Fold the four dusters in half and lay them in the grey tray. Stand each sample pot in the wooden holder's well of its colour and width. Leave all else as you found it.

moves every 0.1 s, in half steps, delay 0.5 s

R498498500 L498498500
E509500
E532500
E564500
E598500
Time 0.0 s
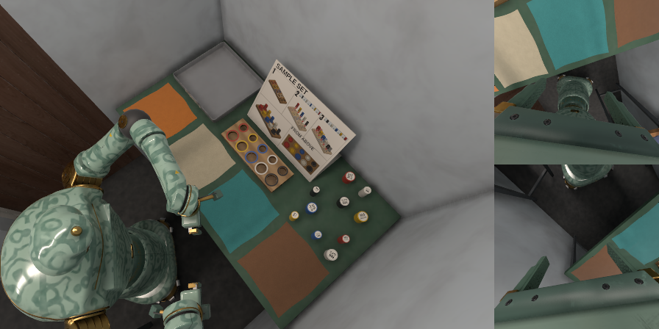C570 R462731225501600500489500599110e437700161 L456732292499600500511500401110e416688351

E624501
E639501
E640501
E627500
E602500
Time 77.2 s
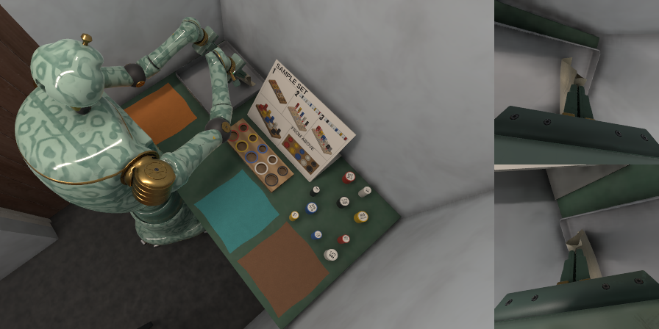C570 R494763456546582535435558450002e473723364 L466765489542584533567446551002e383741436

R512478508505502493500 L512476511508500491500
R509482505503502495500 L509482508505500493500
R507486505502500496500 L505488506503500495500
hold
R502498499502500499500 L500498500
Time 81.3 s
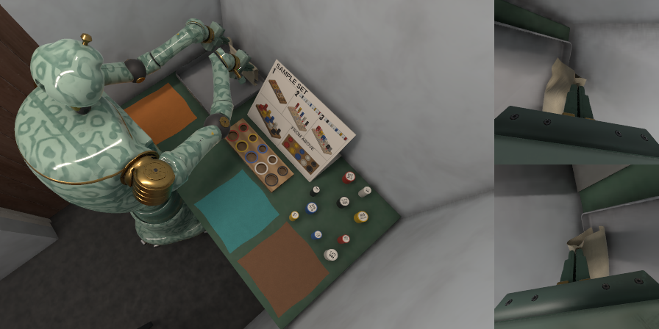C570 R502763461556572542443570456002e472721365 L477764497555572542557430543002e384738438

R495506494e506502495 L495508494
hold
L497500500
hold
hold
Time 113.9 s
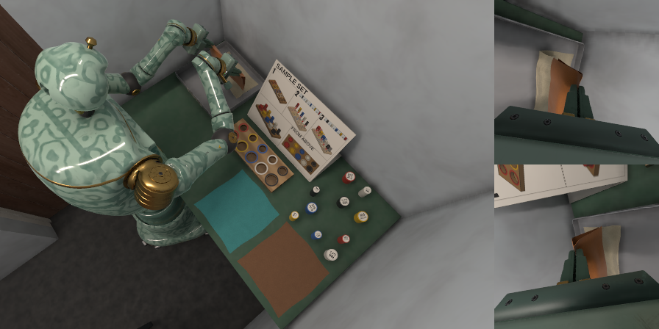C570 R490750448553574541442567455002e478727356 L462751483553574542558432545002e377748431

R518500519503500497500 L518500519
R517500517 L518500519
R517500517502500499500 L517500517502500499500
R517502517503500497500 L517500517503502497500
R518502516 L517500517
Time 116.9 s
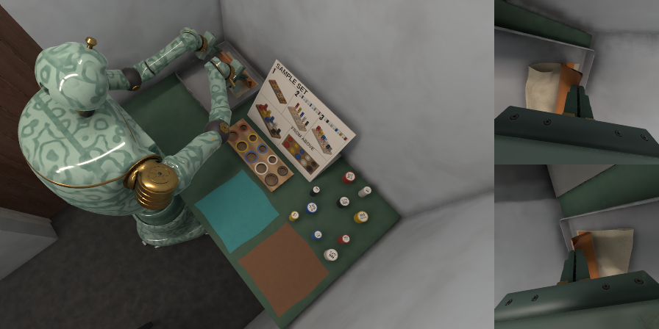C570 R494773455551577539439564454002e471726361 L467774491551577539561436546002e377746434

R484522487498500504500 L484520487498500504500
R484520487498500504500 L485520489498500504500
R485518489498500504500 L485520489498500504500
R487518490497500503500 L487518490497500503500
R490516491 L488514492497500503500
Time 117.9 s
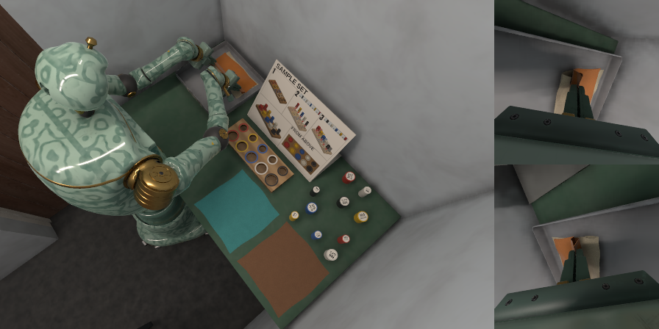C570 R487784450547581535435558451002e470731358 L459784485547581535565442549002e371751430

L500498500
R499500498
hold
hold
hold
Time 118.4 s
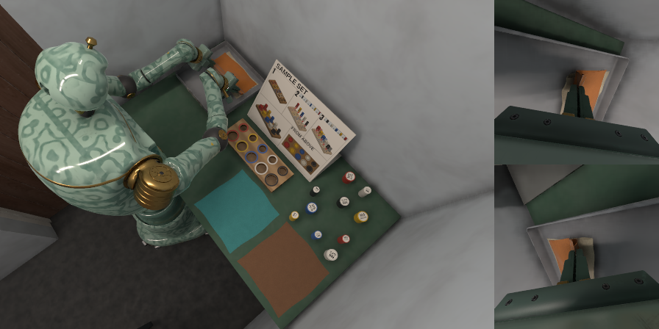C570 R486785449546582534435558451002e469732358 L458786484546582535566443549002e371751429

hold
R497500497 L496500498
R495500494 L493500495
R492500494 L491502492500498500500
R494500492 L489502493e488502502
R496500495
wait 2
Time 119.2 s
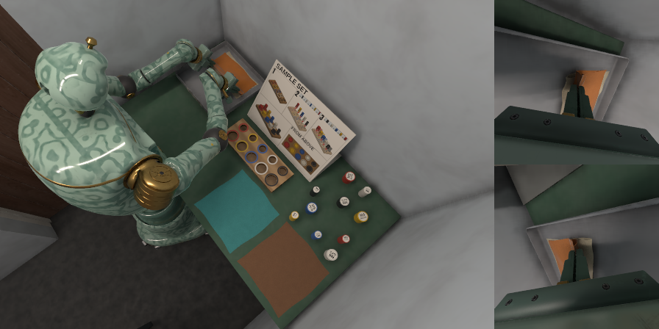C570 R485785449546582534435558451002e469733358 L458786484546582535566442549002e370752429

hold
R499496498501500502510 L499496498500500500510
R497494497501500502514 L499496498500500500514
L497494497
R497496497500500500508 L497494497500500500508
R496494498
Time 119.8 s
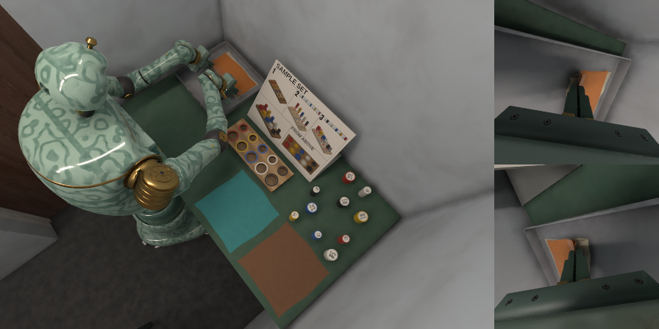C570 R484785448546582534435558451002e469733357 L456786483546582535565443549002e368752429

R496494498 L499496498
L499496498
L499496498500502500500
hold
R500498500 L500498500500500500500
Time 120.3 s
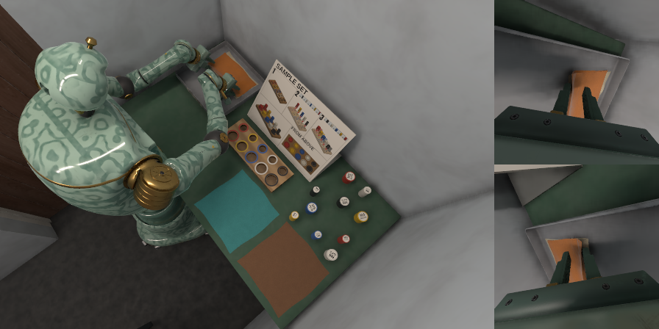C570 R484784447546582535434557451024e470734356 L456785483546582535565443550024e368752429

hold
hold
R495492497500500500504 L495492497500500500504
R489484493500500500512 L489484493500500500512
R484474490 L484474490
R481466487497500500504 L483466486500500500504
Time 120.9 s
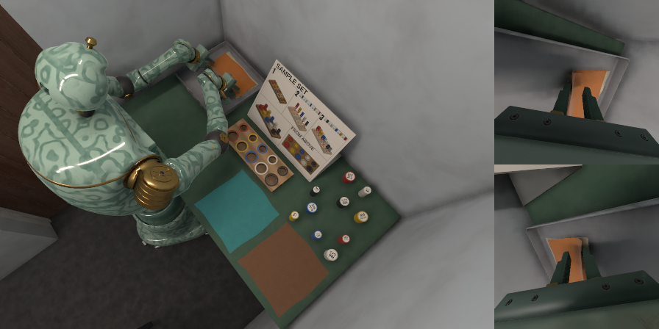C570 R484784447546582535434557451024e470734356 L456785483546582534566443549024e368752429

R484462484 L483462483498500501500
R486460483498500501500 L487460482
R489462481498500504500 L491462479498500504500
R491462479497500505500e508500494 L491462476497500505500
R492462478495500504500e508500494 L492462475497500505500
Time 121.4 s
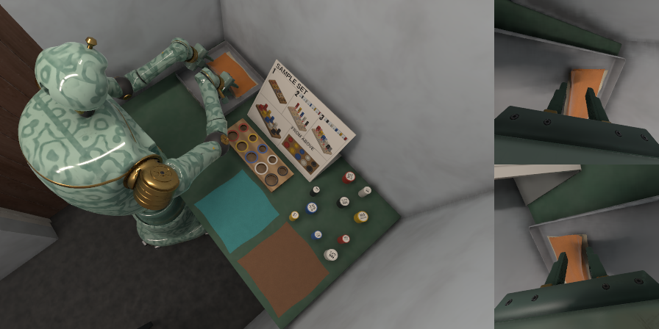C570 R481779445545582534434557451040e470735355 L453780481546582534566443549040e366753428

R494462474495502504504 L494462474497500505504
R496464470495502504500 L498464473497498505500
R500464472497500505500 L498464473495498504500e525496495
R501472476 L501470476495500504500
R500480484497500503500 L502480483
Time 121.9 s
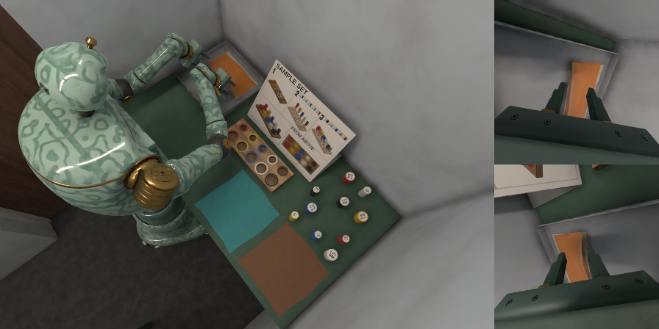C570 R477768440542585532433553449041e472736352 L450768474543584532568446550040e368754426

R499490493
R500496497 L500496497
hold
hold
hold
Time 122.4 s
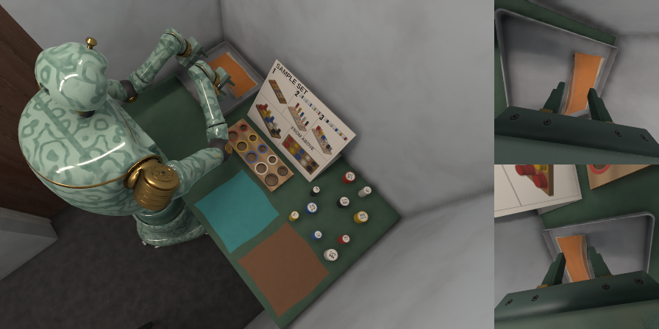C570 R477761434540587530431550448044e472738350 L450761469540586530569450552044e373753424

B498497500
B495493500
B491487500
B488482499
B484476499
B481472499
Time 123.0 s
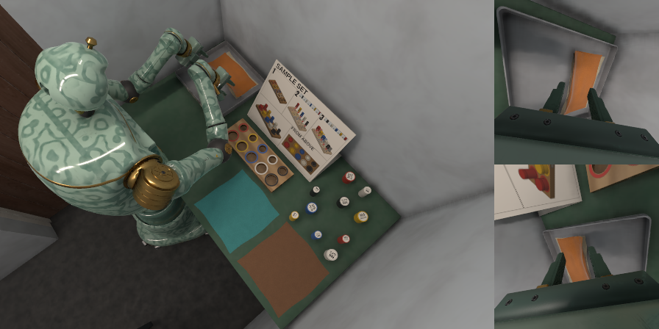C570 R478760433540587530431549448044e472738350 L450761468540587530569450552044e374753424

B478468499
B476464499
R499498498 B473461499
B471458499
B470456499
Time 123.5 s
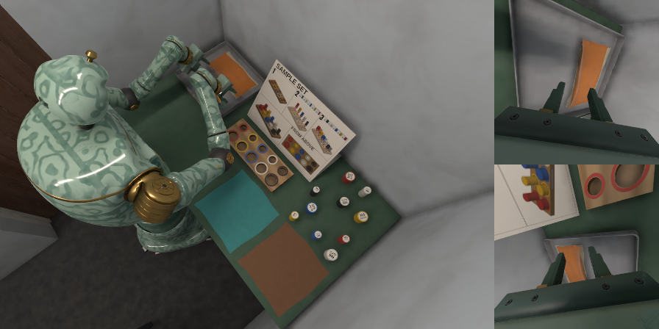C570 R481760418540587530431549448044e474738337 L453761454540587530569450552044e376753411

B469454499
B468453498
B468452498
B468453498
B469454499
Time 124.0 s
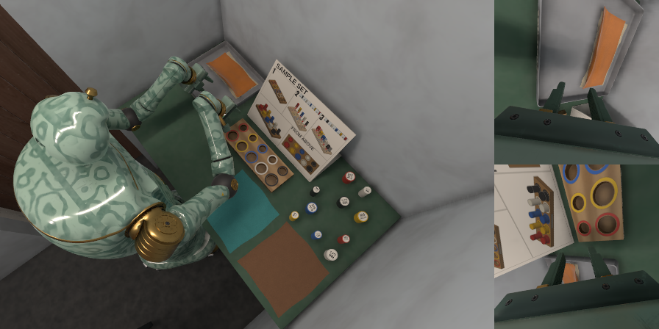C570 R485760391540587529430550448044e479738311 L458761427540587530569450552044e381753386

B470456499
B471458499
B473460499
B476463499
B478468499
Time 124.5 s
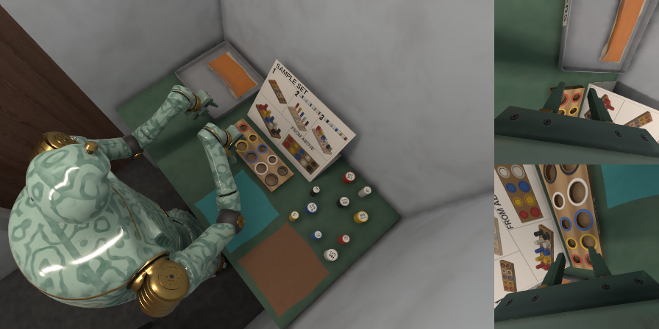C570 R491760364540587529430550449044e484738281 L463761399540587530570450551044e387753356

B481472499
B484477499
B488482499
B491487499
B495492500
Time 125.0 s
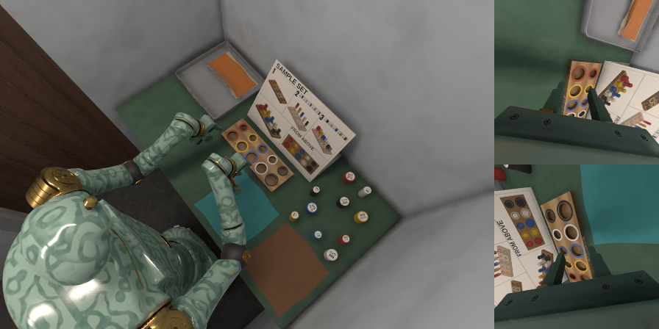C570 R496760337540587529430550449044e488738256 L468761373541587529570450551044e391753332

hold
hold
R501504492498500501500 L501504492498500501500
R503508476498500504500 L503508476497500505500
R504514459495500507500 L507514459495500507500
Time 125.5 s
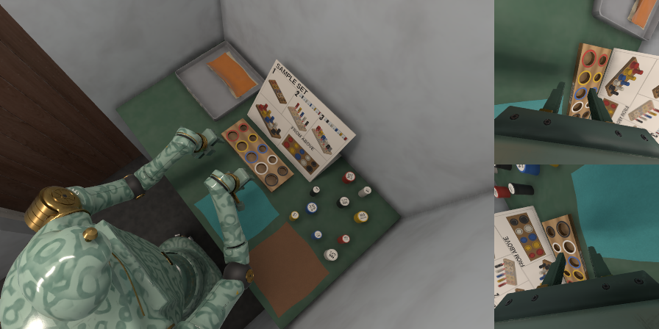C570 R497760328540587529430550449044e490738245 L470761364541586529570450551044e393753321

R508520448492500509500 L508520448492500509500
R508522445491500511500 L508522445491498511500
R508522442491500511500 L508522442492498512500
R506524442491500511500 L508522442492500512500
R507524444492500512500 L508522442494500511500e517504467
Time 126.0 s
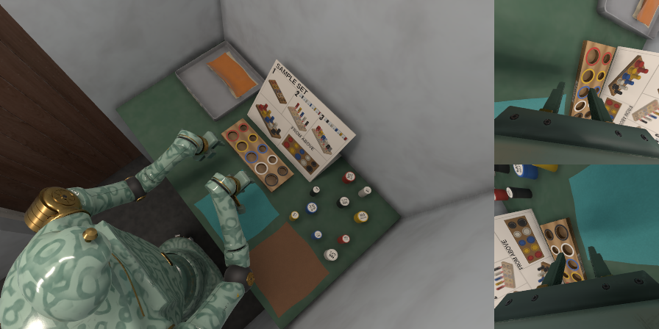C570 R498763322537589527428546448044e491741242 L471763358537589527572454552044e395754318

R508522445492500512500 L508524445492500509500
R507522444491498511500 L508524445491500511500
R507522444492500509500 L508522442492500512500
R508520445492500509500 L508520445492498512500
R505516456494500508500 L506516455494500508500
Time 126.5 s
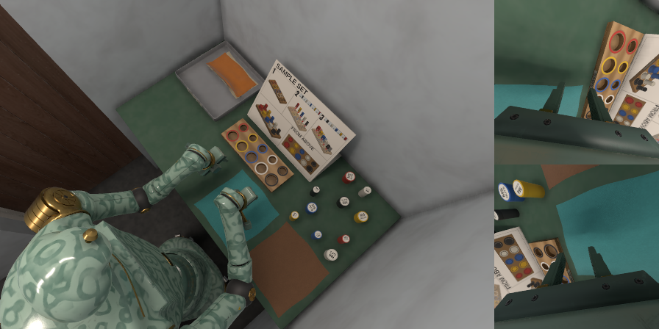C570 R500769307527594520424534444044e492747231 L473769343528594521576465555044e401755308

R504512470494500505500 L504510470495500504500
R501506486 L501504486497500503500
R499500496498500501500
L500500500
R500500500
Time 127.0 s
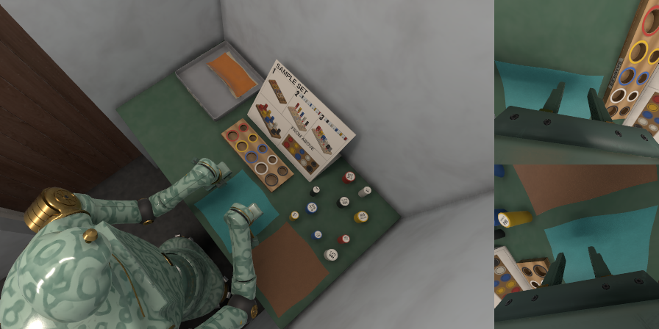C570 R502774295519597515422524442044e493751220 L476775330519597514578476558044e406756298

hold
hold
hold
hold
hold
L499498498
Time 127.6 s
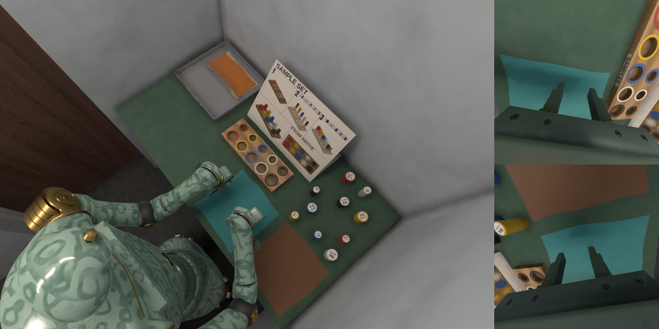C570 R502775293518597513422522442044e493751219 L476775329518597513578478558044e406755296

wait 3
R499506496498500504500 L498508494498500504500e497500508
R498516491495500507500 L495516491495500507500e498500510
R497524487491500511500 L494526490494500511500e503498503
R497530484489500515500 L492530488491500513500e505496503
R497532487490500516500 L492534488489500515500e508496503
R496534490489500515500 L492534491489500515500e510496499
R496534493491500511500 L493534492491500511500e509496498
R497532497494500508500 L495532497494500508500
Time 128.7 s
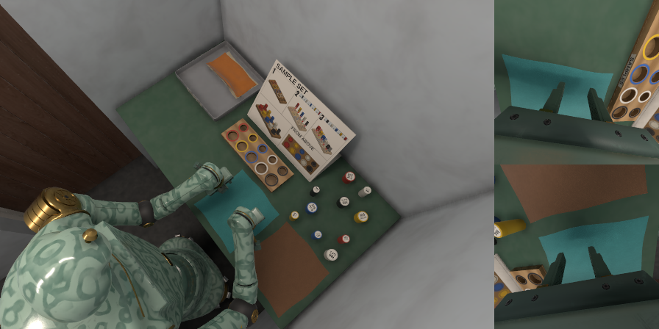C570 R502777292515598511421518441044e493751218 L475778327515598511579482559044e406755297

R496528498497500505500 L496528498
R499520498 L498520501498500501500
R500510500 L500510500
R500502500500500500500 L500502500
hold
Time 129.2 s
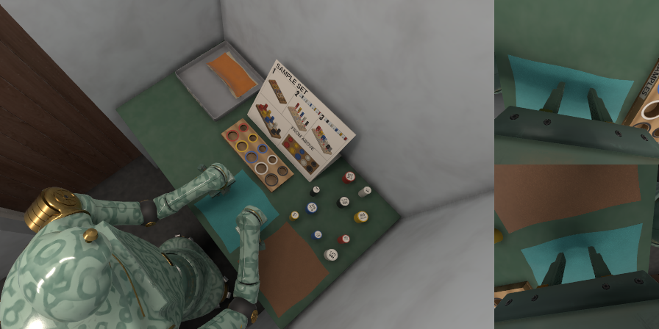C570 R501786289502600501420503440044e492752219 L473787325503600502580497560044e408754298

hold
hold
R499502498 L500502500
R499504498 L500504500
R500506500 L499506498
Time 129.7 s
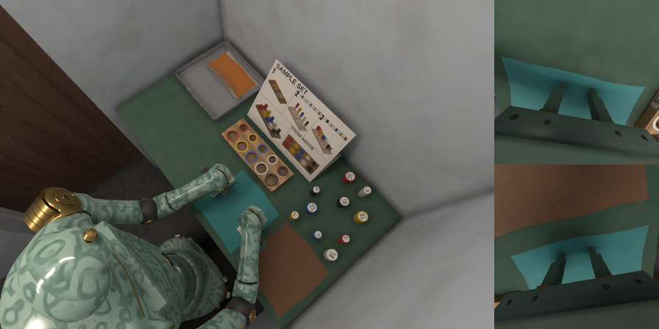C570 R501790289500600500420500440044e492752218 L473791325501600501580499559044e407755299

R500506500
R500506500
R500506500 L500506500
hold
hold
hold
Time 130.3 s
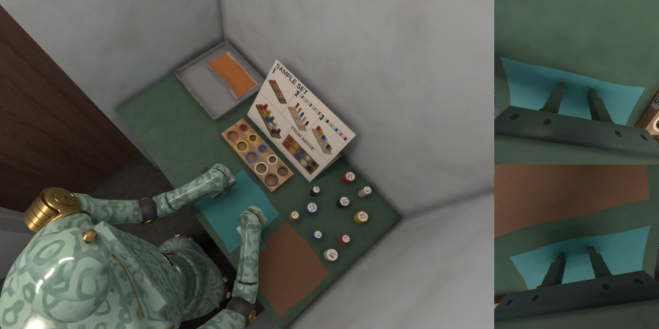C570 R501791289500600501420501440044e491752218 L473791325501600501580499560044e407755299

hold
hold
R500504500
L499506498500500503500
hold
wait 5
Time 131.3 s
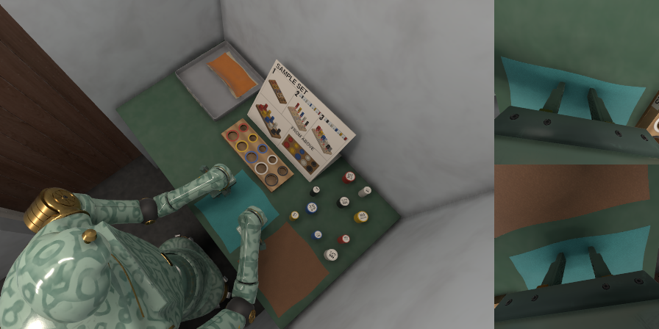C570 R501791289500600500420501440044e491752218 L473791325500600501580500560044e408754299

R500504500500500500493 L499504498498500501493
L499506498
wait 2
R500506500500500500493 L499506498498500501494
hold
L499506498500500500497
R499504498
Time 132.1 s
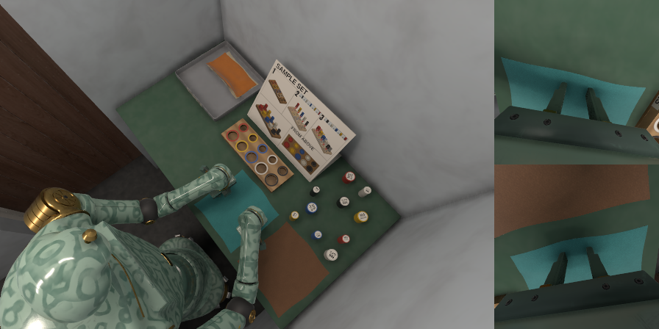C570 R501791289500600501420501440037e491752218 L473791325500600500580500560037e408754299

R499504498500500500493 L499508498498500501495
hold
L498506501
R502506499
R500506500498500501494 L499506498501500502494
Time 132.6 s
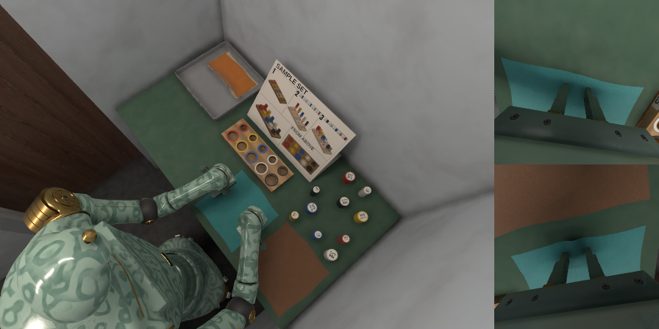C570 R501791289500600501420501440031e491752218 L473791325501600501580499560029e407754299

hold
hold
R500504500500500500500
R500504500500500500495 L499506498498500501494
hold
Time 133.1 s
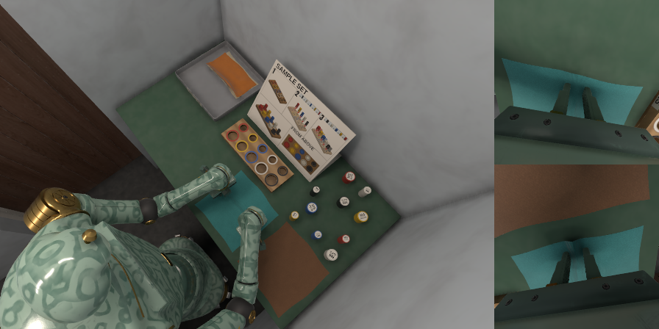C570 R501791289500600500420500440019e491752218 L473791325500600500580499560019e408754299

R499506498500500500497
hold
R499506498500500500494 L500506500500500500493
R499504498498500501494 L500506500500500500493
R502506499
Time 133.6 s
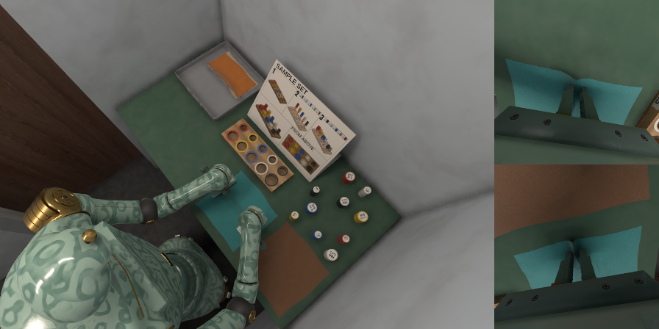C570 R501791289500600500420500440014e491752218 L473791325500600500580500560014e408754299

hold
hold
hold
hold
hold
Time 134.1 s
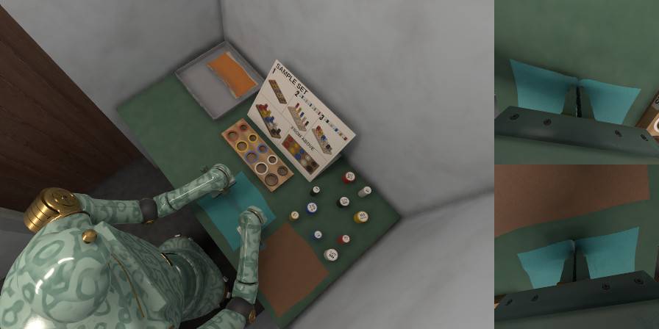C570 R501791289500600500420500440002e491752218 L473791325500600501580500560005e408754299

hold
R502504499
hold
R502506499
hold
hold
hold
hold
hold
hold
hold
hold
hold
hold
hold
hold
R502504499
hold
R502506499
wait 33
R502504499 L500504500
hold
R502502499
L500502500
hold
L499502498500500500495
hold
hold
L500502500
hold
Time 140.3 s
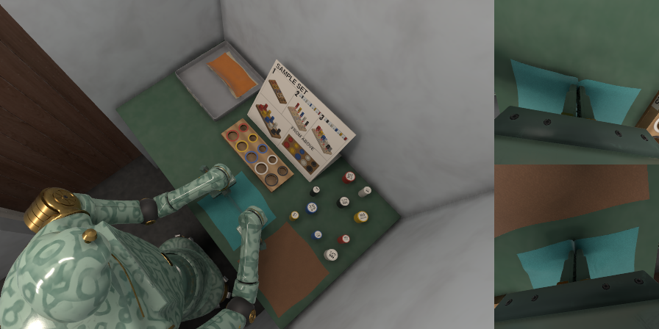C570 R501791289500600500420500440002e492752218 L473791325500600500580500560004e408754299

hold
R500496500502500496500 L500498500502500499500
R500490500503500495500 L500492500502500496500
R500484500505500493500 L500484500505500493500
R499478498506500492500 L500478500506498492500
R497476500508500491500 L499476498506498492500
R498476501508500491500 L500476500506500492500
R498476501505500490500 L500476500506500492500
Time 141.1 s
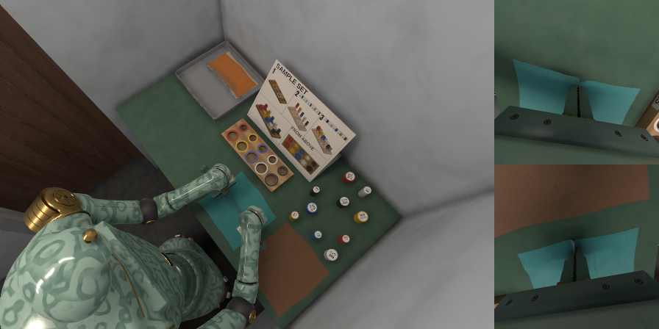C570 R501790289501600501420502440002e492752218 L473791325501600501580499559002e407755299

R498476501505500490500 L500478500506500492500
R498480501505500493500 L500482500506500492500
R500486500503500495500 L500486500505500493500
R500492500 L500492500
R500496500502500499500
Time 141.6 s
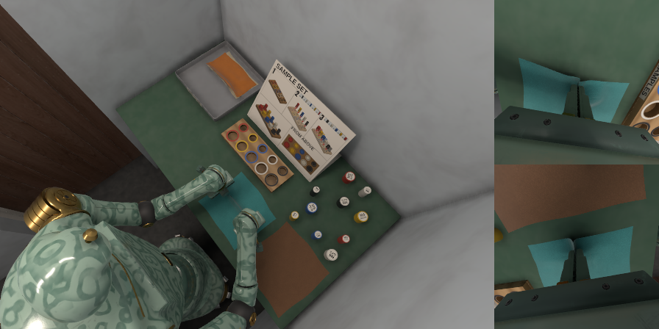C570 R501785290509599507420512441002e492753216 L473785325509599506580489560002e405756296

hold
hold
hold
hold
R500500500
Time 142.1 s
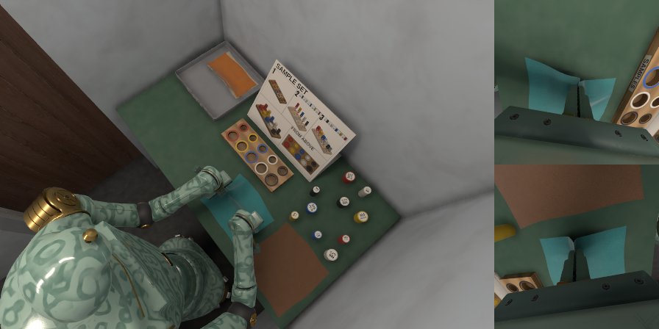C570 R501781290514598510421518441002e492752215 L473781325514599510579483559002e404757296

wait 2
R500494500502500499500 L500492500502500499500
R502486499502500496500 L501486502503500497500
R503476500503500495500 L501478502505500493500e498500504
R501470502505500493500 L503470500506500492500e497500503
R501464504508500491500 L503464503506500492500
R504458505509500489500e517490504 L504458505508500491500e500500506
R505452506509500487500e532480504 L505452506509500487500e498500510
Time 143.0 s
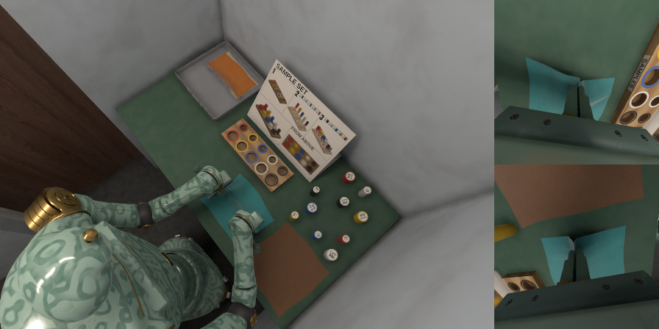C570 R501779290516598511421519441002e493752215 L474780326515598511579482559002e404757296

R505448509509500487500e542470506 L507450508511500485500
R505450512509500487500e542466506 L505450509511500485500
R506456510511500485500e539468506 L505454509511500485500e500500500
R504464510511500485500e530476504 L506464510511502485500e497502497
R504470510511500488500e518484506 L505472512512500487500e493504498
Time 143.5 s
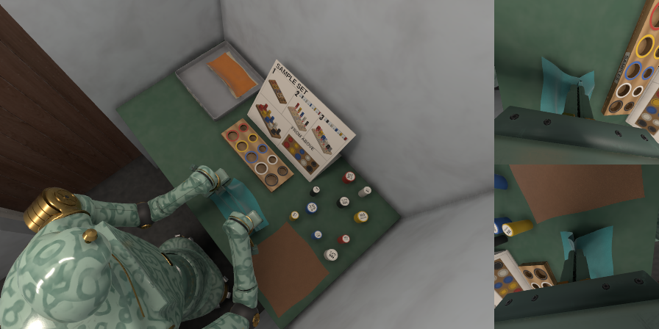C570 R502769291524595518424530443002e496750216 L475770327524596517576471557002e404757297

R503476513508500491500e507490508 L503478513509500489500e491502508
R505482515506500492500e502494511 L503482516506500492500e493500514
R503488519505502493500 L503484519505500493500e496500514
R501488523503502495500 L503486521505500493500e498500510
R501488528503500495500 L501488528505502493500e501500507
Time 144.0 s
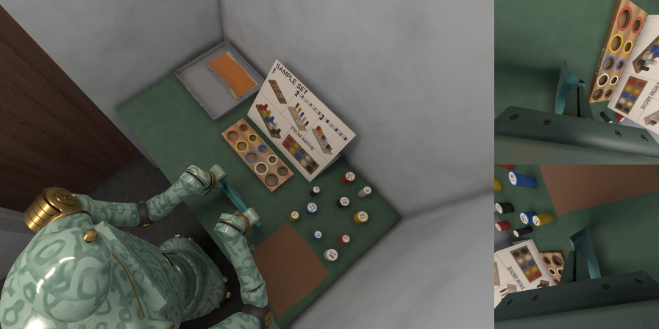C570 R503758294536589527428545447002e505743217 L476759329536589527572455553002e404757297

R501488531505500493500 L501488531505502493500e499498514
R499488535505500493500 L502488536505500493500e495496525
R501488538505500493500 L500488540503500495500e492496533
R500490543506500495500 L498490544503500495500
R500490545505500496500 L500490545505500493500
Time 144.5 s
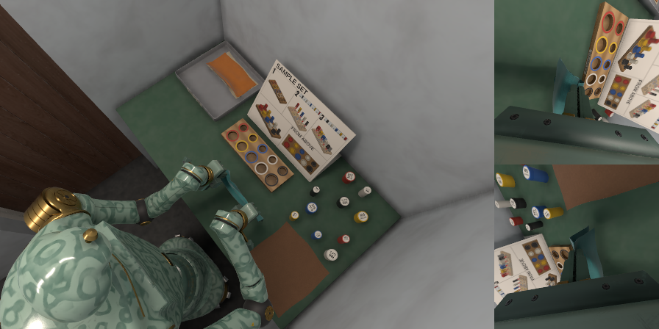C570 R504755299542586530431552449002e505741222 L477755335542585531569448551002e403757299

R499490548503500495500 L499490548505502493500
R499492551505500493500 L498492552505502493500
R497492555506502495500 L497492558505500493500
R497492558506500495500e483484541 L498492559505500493500
R498494559505500493500 L497494561503500495500
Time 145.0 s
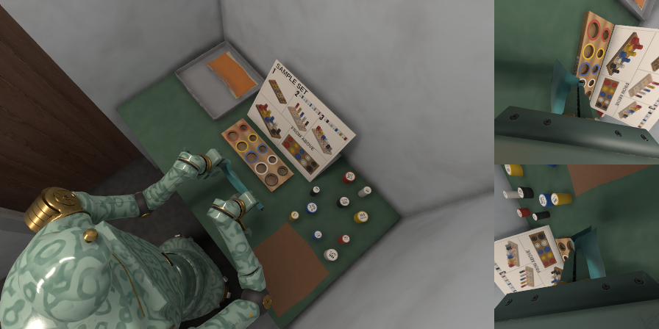C570 R504752311547582534434557452002e503738230 L477752347547581534566442548002e401756308

R498494559505500493500 L497494561506500495500
R496496556505500496500 L497494558506500495500
R496496551505500496500 L498496552503502495500e483486536
R498496544505500496500 L498496544502502496500e485488532
R497498537503500497500 L497498537503500497500
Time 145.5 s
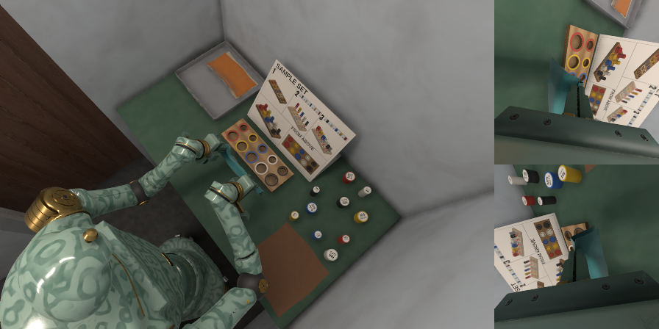C570 R504750325551578536437563455002e500734241 L477751361551578536563438546002e397753318

R499500527 L498498528503500497500
R500498518502500499500 L499496520
R498498510 L498498510
R498498504502500499500
hold
